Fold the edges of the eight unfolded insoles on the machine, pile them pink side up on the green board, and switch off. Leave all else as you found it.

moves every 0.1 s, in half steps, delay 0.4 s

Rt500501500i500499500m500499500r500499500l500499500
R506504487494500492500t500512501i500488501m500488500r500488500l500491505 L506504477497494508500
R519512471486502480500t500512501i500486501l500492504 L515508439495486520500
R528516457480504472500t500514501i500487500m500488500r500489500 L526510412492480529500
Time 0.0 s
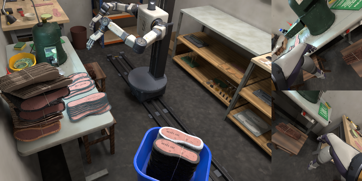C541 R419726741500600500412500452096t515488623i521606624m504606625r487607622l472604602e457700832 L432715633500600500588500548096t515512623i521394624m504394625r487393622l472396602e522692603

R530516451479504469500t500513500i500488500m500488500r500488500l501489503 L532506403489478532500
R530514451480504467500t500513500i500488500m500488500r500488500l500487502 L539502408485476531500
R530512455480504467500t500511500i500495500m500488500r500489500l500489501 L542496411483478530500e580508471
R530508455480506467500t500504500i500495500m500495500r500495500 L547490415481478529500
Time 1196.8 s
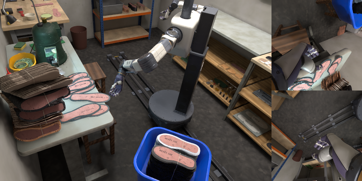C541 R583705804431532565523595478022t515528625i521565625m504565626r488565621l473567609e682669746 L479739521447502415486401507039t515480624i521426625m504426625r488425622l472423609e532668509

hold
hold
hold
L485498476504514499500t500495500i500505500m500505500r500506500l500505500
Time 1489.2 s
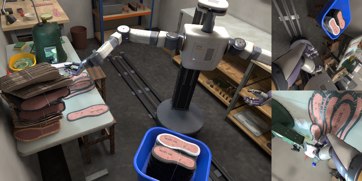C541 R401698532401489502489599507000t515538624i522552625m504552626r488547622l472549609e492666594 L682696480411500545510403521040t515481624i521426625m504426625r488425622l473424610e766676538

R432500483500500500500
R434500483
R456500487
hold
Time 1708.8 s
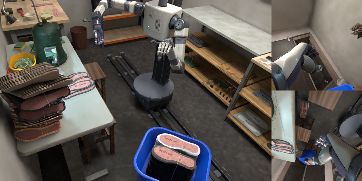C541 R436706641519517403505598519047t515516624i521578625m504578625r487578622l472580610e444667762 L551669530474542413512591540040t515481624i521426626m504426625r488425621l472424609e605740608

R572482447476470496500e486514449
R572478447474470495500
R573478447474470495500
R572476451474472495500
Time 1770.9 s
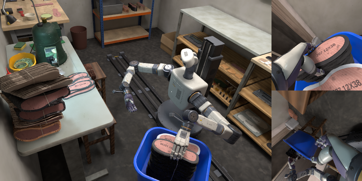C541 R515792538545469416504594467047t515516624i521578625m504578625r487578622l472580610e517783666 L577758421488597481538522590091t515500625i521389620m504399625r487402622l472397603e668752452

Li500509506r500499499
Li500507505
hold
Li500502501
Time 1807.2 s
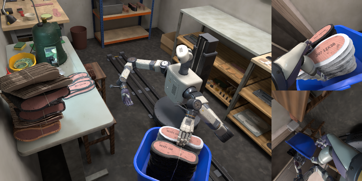C541 R507792553543469415503594467047t515516624i521578625m504578625r487578622l472580610e511783682 L589760446490598482535521591096t515516622i521370605m504392624r487390620l473388596e668769466

Li500514509
Li500515509
L500506500503500499500i500516509
L500492500503498499500i500505503
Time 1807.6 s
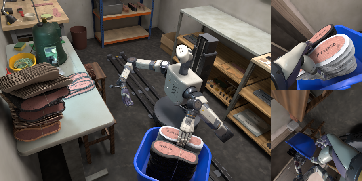C541 R507792553543469415503594467047t515516624i521578625m504578625r487578622l472580610e511783682 L589759446489598481535521591096t515515622i521374611m504392624r487391621l472393600e668769466

L500482500i500503502
L500474500i500502502
L500472500
L500464500498500499500
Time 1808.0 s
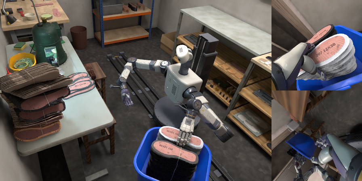C541 R507792553543469415503594467047t515516624i521578625m504578625r487578622l472580610e511783682 L589760446490598482535521591096t515514622i521390621m504392624r487391621l472393601e668768466

L500458500496500501500
L499452502491500501500
L500446506489500502500
L499444516486504504500
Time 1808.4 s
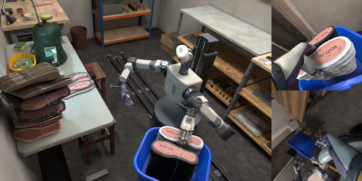C541 R507792553543469415503594467047t515516624i521578625m504578625r487578622l472580610e511783682 L589754446490598482535520592096t515514622i521392623m504392624r487391621l472393601e668761466

L496446528486506504500
L491450544486510504500
L488454557487512506500
L486458571487514508500
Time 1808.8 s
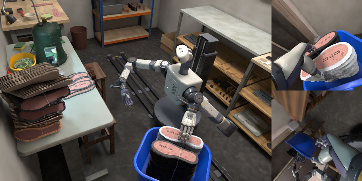C541 R507792553543469415503594467047t515516624i521578625m504578625r487578622l472580610e511783682 L589744446489597476535526590096t515514622i521392623m504392624r487391621l472393601e669752468

L486464578489516507500
L484464581487518506500
L484464581487520506500
L486464582489518507500e500458517
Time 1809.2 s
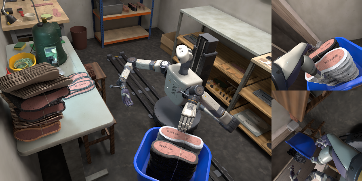C541 R507792553543469415503594467047t515516624i521578625m504578625r487578622l472580610e511783682 L587734456484593468540536584096t515514622i521392623m504392624r487391621l472393601e670744470

L486466576489518507500
L490480547
L495492520
hold
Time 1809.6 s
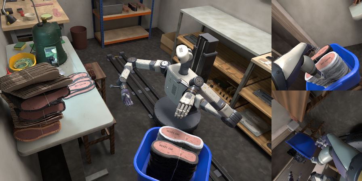C541 R507792553543469415503594467047t515516624i521578625m504578625r487578622l472580610e511783682 L584727471476589462548545575096t515514622i521392623m504392624r487391621l472393601e671735474

hold
L501500498
hold
hold
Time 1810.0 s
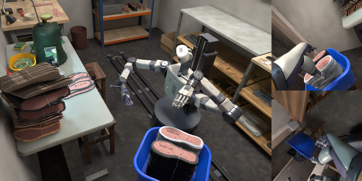C541 R507792553543469415503594467047t515516624i521578625m504578625r487578622l472580610e511783682 L582723480471587460551549570096t515514622i521392623m504392624r487391621l472393601e671731476

L501500498
hold
L501500498
hold
hold
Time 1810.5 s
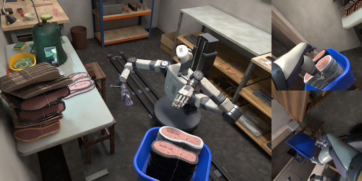C541 R507792553543469415503594467047t515516624i521578625m504578625r487578622l472580610e511783682 L582723480471587460551549570096t515514622i521392623m504392624r487391621l472393601e671732476

R500498500 L500498500
R500490500e500490500 L500490500e501492498
R500478500e500478500 L500478500e501480498
R500466500e500466500 L500466500e501468498
R500458500e500458500 L500458500e500460500
R500448500e500452500 L500448500e501452503
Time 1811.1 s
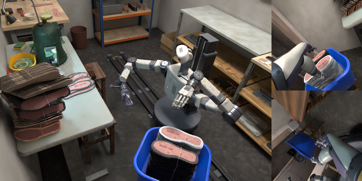C541 R507791553543469415503594467047t515516624i521578625m504578625r487578622l472580610e511783682 L582723479471587460551549571096t515514622i521392623m504392624r487391621l472393601e671732476

R500448500e500452500 L500448500e501452503
R500452500e500456500 L500452500e502456501
R500460500e500460500 L500460500e501460498
R500460500e500458500 L500460500e501460498
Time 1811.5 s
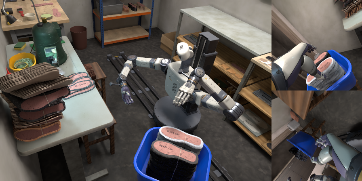C541 R507784553543469415503594467047t515516624i521578625m504578625r487578622l472580610e511777682 L582716479471587460551549570096t515514622i521392623m504392624r487391621l472393601e671726476

R500456500e500456500 L500456500e502458501
R500460500e500460500 L500460500e502460501
R500462500e500462500 L500462500e501462498
R500460500e500460500 L500460500e501460498
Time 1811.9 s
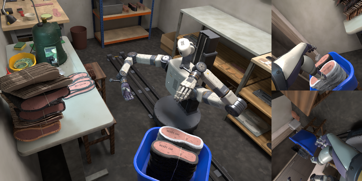C541 R507775553543469415503594467047t515516624i521578625m504578625r487578622l472580610e511768682 L582706479471587460551549571096t515514622i521392623m504392624r487391621l472393601e671716476

R500458500e500458500 L500458500e501458498
R500456500e500456500 L500456500e502456501
R500458500e500458500 L500458500e501458498
R500456500e500456500 L500456500e500456500
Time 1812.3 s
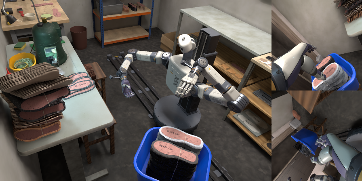C541 R507765553543469415503594467047t515516624i521578625m504578625r487578622l472580610e511757682 L582697479471587460551549571096t515514622i521392623m504392624r487391621l472393601e671706476

R500456500e500456500 L500456500e500458500
R500456500e500458500 L500456500e502458501
R500462500e500460500 L500462500e501462498
R500460500e500458500 L500460500e501460498
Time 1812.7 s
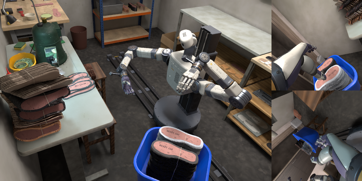C541 R507758553543469415503594467047t515516624i521578625m504578625r487578622l472580610e511751682 L582689479471587460551549571096t515514622i521392623m504392624r487391621l472393601e671699476

R500458500e500458500 L500458500e501458498
R500458500e500458500 L500458500e501458498
R500466500e500460500 L500466500e501464496
R500478500e500470500 L500478500e501474496
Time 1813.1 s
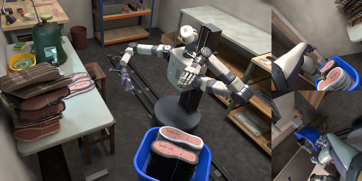C541 R507749553543469415503594467047t515516624i521578625m504578625r487578622l472580610e511742682 L582681479471587460551549570096t515514622i521392623m504392624r487391621l472393601e671691476

L500490500e501488496
R500498500 Le501496498
hold
hold
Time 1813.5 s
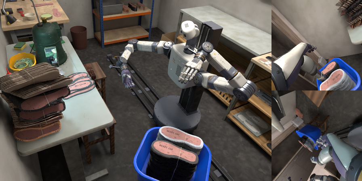C541 R507741553543469415503594467047t515516624i521578625m504578625r487578622l472580610e511733682 L582673479471587460551549570096t515514622i521392623m504392624r487391621l472393601e671682475

hold
B500499496
B500498489
B500496480
B501494471
B501493463
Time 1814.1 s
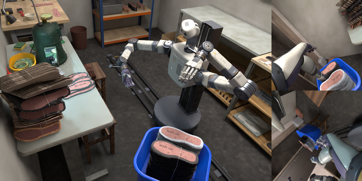C541 R507741553543469415503594467047t515516624i521578625m504578625r487578622l472580610e511732682 L582673479471587460551549571096t515514622i521392623m504392624r487391621l472393601e671681475

B501491456
B501489448
B502487442
B503486436
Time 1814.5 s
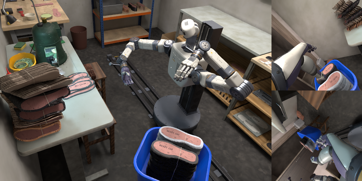C541 R503741563537469413501594467047t515516624i521578625m504578625r487578622l472580610e517732693 L573672484469587462556549567096t515514622i521392623m504392624r487391621l472393601e659681474

B504485430
B505484426
B506483421
B508483418
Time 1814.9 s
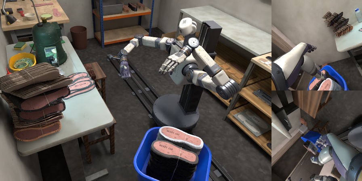C541 R496741588523469408495594467047t515516624i521578625m504578625r487578622l472580610e531732715 L553672499463587468566549557096t515514622i521392623m504392624r487391621l472393601e634681475

B509483417
B510483417
B511483415
B512484417
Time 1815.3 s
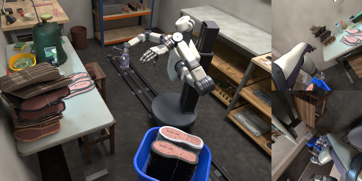C541 R491741623502469405488594469047t515516624i521578625m504578625r487578622l472580610e554732740 L526672524457587477577549541096t515514622i521392623m504392624r487391621l472393601e599681483

B513486419
B513487420
B512489424
B513490428
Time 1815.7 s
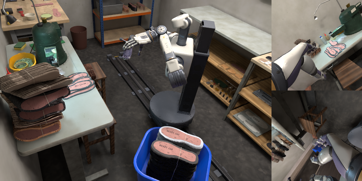C541 R492741658481469407482594472047t515516624i521578625m504578625r487578622l472580610e575732755 L505672553453587487584549523096t515514622i521392623m504392624r487391621l472393601e572681495

B512491433
B511493439
B510495446
B509496454
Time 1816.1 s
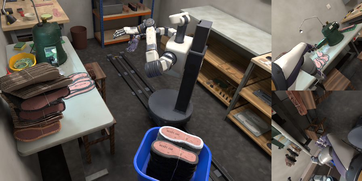C541 R501741696458469415475594478047t515516624i521578625m504578625r487578622l472580610e610732770 L487672592451587499587549501096t515514622i521392623m504392624r487391621l472393601e533681521

B507496462
B506497470
B504499478
B502499486
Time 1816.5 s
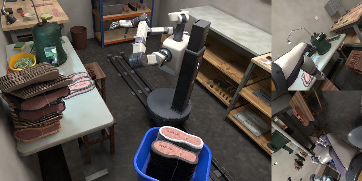C541 R511741717445469423472594482047t515516624i521578625m504578625r487578622l472580610e627732773 L480672616451587507586549487096t515514622i521392623m504392624r487391621l472393601e517681536

hold
hold
hold
hold
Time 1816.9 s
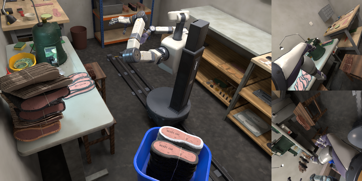C541 R518741729437469428471594485047t515516624i521578625m504578625r487578622l472580610e640732773 L478673632452587512585549479096t515514622i521392623m504392624r487391621l472393601e506681549

hold
hold
hold
hold
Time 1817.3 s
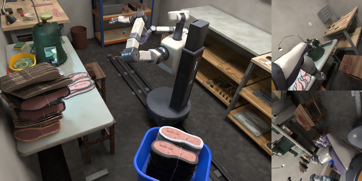C541 R519741730437469429471594485047t515516624i521578625m504578625r487578622l472580610e640732773 L478672633452587512584549478096t515514622i521392623m504392624r487391621l472393601e506681549

L497500501497500501500
L492500504495502502500
L482500509490502505500e508486501
L473500510485504507500e516478501
L464498511480504510500e523470502
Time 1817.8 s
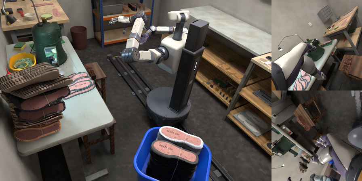C541 R519741730437469429470594485047t515516624i521578625m504578625r487578622l472580610e640732773 L478672633452587512584549478096t515514622i521392623m504392624r487391621l472393601e506681549

L456498510475504512500e522468503
L446498504468504514500e526464505
L437498497464504517500e533462503
L429498486460502518500e540460501
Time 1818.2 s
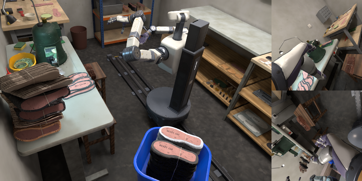C541 R519741730437469429470594485047t515516624i521578625m504578625r487578622l472580610e640732773 L473672634448586504581550471096t515514622i521392623m504392624r487391621l472393601e509677549

L423496473457500519500e544458501
L420494457453500520500e548460502
L419492442451498519500e553462499
L421490424449496518500e555464500
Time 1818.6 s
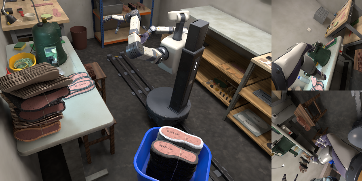C541 R519741730437469429470594485047t515516624i521578625m504578625r487578622l472580610e640732773 L462672634441580488576550459096t515514622i521392623m504392624r487391621l472393601e513672550

L425486410449494518500e558466499
L434482399450492515500e558470499
L445482392451492513500e557474501
L456482389454490510500e555480500
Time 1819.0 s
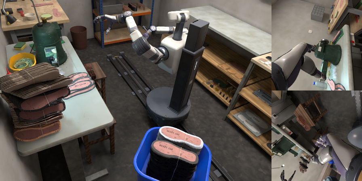C541 R519741730437469429470594485047t515516624i521578625m504578625r487578622l472580610e640732773 L444670621431561461570542443096t515514622i521392623m504392624r487391621l472393601e525661550

L468482391457490508500e551484499
L478482399465490505500e545486499
L484484412470492502500e540488501
L491488429476494502500e532492500
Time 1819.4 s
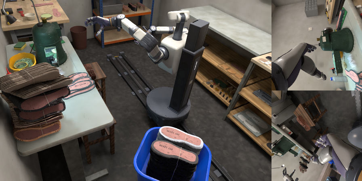C541 R519741730437469429470594485047t515516624i521578625m504578625r487578622l472580610e640732773 L432665600430538440571527435096t515514622i521392623m504392624r487391621l472393601e537656550

L496494450482496502500e523496500
L498496470489496500500
L501498485
hold
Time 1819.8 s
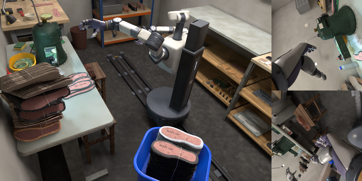C541 R519741730437469429470594485047t515516624i521578625m504578625r487578622l472580610e640732773 L428662583433523430574515434096t515514622i521392623m504392624r487391621l472393601e543654550

hold
hold
hold
hold
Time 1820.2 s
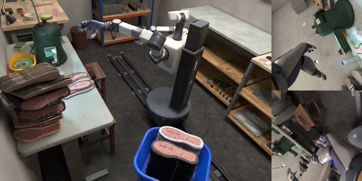C541 R519741730437469429470594485047t515516624i521578625m504578625r487578622l472580610e640732773 L428661577434518427575511435096t515514622i521392623m504392624r487391621l472393601e546653550

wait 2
L498502482492498499500e496514486
L494502462484496499500e490528473
L491502448479496499500e488536466
L489502447479496499500e490536469
L490504450477494498500e489536471
L490506450475494498500e490536473
L491506448475494498500e490536475
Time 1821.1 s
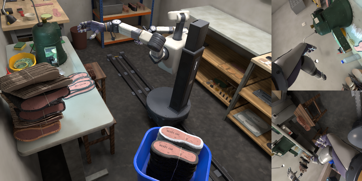C541 R519741730437469429470594485047t515516624i521578625m504578625r487578622l472580610e640732773 L428661572435513425576506436096t515514622i521392623m504392624r487391621l472393601e545658546

L492506449476494496500e491534476
L492508451476494496500e491534478
L491510452476494496500e492534480
L492512451474494495500e492534480
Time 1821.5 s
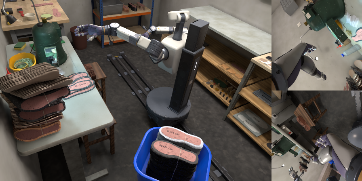C541 R519741730437469429471594485047t515516624i521578625m504578625r487578622l472580610e640732773 L426661562438502422578495438096t515514622i521392623m504392624r487391621l472393601e543665541

L491510452475494493500e493532483
L492512455475494493500e500516489
L492514457475494493500e503504497
L494514458475494493500
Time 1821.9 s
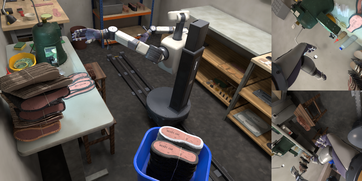C541 R519741730437469429471594485047t515516624i521578625m504578625r487578622l472580610e640732773 L424662552441490420580483443096t515514622i521392623m504392624r487391621l472393601e542672536

L493514459475494491500
L492516463475494491500
L491516465475496491500
L493518466475496491500
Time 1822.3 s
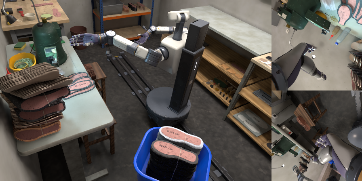C541 R519741730437469429470594485047t515516624i521578625m504578625r487578622l472580610e640732773 L422664543444478420582470451096t515514622i521392623m504392624r487391621l472393601e542674535

L493518466475496491500
L492520468475494491500
L491520471476496490500
L492520474476496490500
